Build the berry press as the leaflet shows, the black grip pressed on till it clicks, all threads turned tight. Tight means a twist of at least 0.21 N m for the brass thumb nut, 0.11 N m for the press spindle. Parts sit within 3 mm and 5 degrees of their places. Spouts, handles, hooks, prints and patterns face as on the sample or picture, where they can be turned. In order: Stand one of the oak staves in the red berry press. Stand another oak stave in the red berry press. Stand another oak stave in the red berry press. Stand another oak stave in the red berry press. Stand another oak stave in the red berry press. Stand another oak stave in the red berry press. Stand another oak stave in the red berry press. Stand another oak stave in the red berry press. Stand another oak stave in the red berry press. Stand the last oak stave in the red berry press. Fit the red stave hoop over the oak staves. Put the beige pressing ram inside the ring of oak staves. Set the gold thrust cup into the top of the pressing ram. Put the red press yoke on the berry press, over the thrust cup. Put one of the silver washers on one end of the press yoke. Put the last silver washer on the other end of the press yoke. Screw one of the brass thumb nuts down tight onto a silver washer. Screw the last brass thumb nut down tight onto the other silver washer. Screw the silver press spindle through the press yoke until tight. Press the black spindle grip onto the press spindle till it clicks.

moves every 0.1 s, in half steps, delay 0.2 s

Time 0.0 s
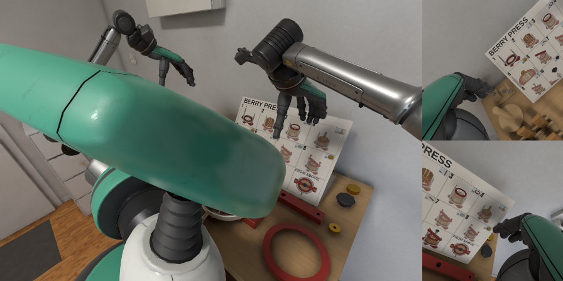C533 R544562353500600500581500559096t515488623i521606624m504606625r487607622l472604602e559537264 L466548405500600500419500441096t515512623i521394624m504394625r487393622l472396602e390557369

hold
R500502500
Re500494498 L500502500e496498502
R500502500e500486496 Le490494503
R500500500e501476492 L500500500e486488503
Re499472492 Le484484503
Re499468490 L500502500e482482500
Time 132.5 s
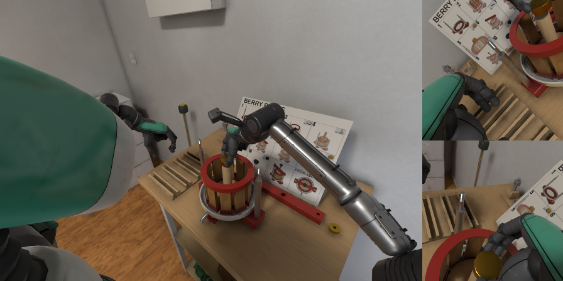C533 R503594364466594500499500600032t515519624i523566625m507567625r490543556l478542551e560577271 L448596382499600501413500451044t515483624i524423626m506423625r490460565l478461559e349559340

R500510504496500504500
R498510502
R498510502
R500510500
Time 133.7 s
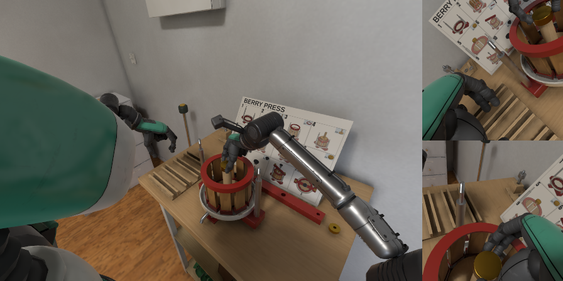C533 R503599365464593497499503600037t515517624i524568625m506569625r490543556l478542551e559580271 L448596382499600501413500451044t515483624i524423626m506423625r490460565l478461559e349559340

Rt500498500m500508500r500498506l500499504
Rt500501500r500499504l501499503
R500494498i500502500r500497504l501499506
R500480498r500498504
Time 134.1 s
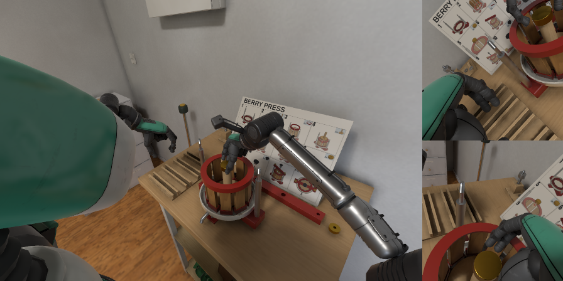C533 R503599365464593497499503600051t515513624i524578625m506579625r490541560l478540553e559580271 L448596382499600501413500451044t515483624i524423626m506423625r490460565l478461559e349559340

R506470499500502500500t500504500i500497500m500497500r500500505l500499504
R526474498500508498500t500505500i500498500m500498500r500501503
R553490497498516496500t501511499i500495500m500495499r500501499l500500499
R579500495499524494500t500503500i500498500m500498500r500500501l501500500
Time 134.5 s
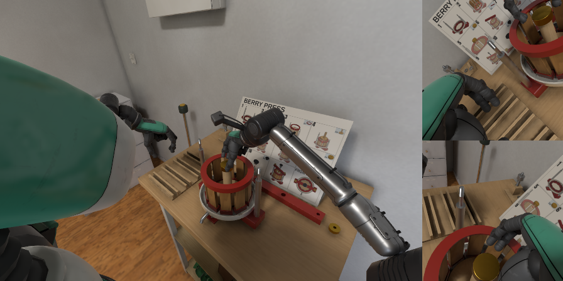C533 R505595365464593498502503600046t515517625i524577625m506577625r490540565l478539559e560578271 L448596382499600501413500451044t515483624i524423626m506423625r490460565l478461559e349559340

R595508495499532494500t500498500i500499500l501500501
R597516495497536492500i500501500e522490462
R589526494497536490500
R577542497497536490500
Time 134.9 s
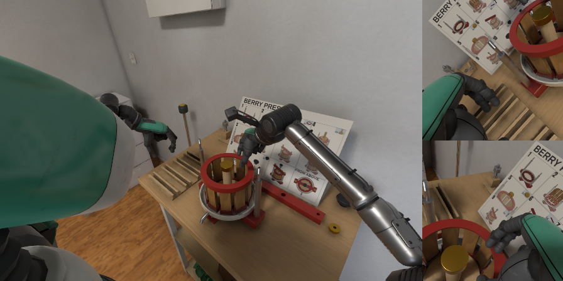C533 R520596364467594503519503598041t515519624i524575625m506575625r490540566l479539559e564577264 L448596382499600501413500451044t515483624i524423626m506423625r490460565l478461559e349559340

R564556498497536490500
R558566499497538490500
R558570497497538490500
R558574499499536490500
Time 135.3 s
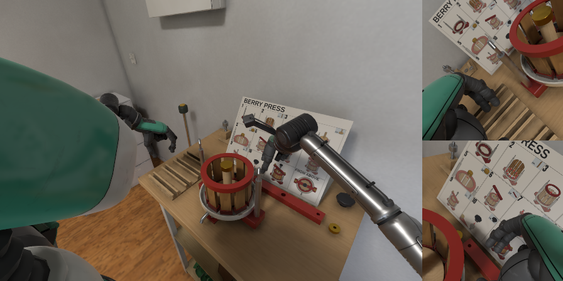C533 R535605364475597508543504590043t515518624i524576626m506575625r490540566l479539560e565578259 L448596382499600501413500451044t515483624i524423626m506423625r490460565l478461559e349559340

R554576499499534490500
R544574498499530492500e494520499
R532566499499524494500e494514501
R518550500498516496500
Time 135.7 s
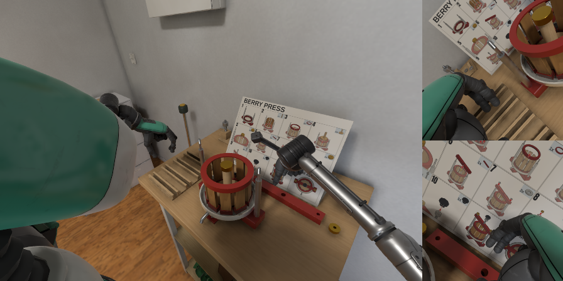C533 R548622364485598512566501575043t515518624i524576626m506575625r490540566l479539560e565583258 L448596382499600501413500451044t515483624i524423626m506423625r490460565l478461559e349559340

R508532499
R500516498500504498500
hold
R500498500500500500500
